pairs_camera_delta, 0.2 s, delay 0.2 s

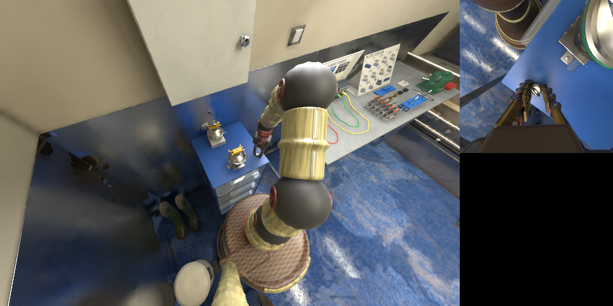R 177 2 973, 0 53 85, -93 -31 19, 25. Camera 855, 0 -52 -85

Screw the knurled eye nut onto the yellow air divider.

position x=-5 y=-33 z=-57 rotation rx=+0.0 ry=-2.1 rz=-3.4 grip=-3
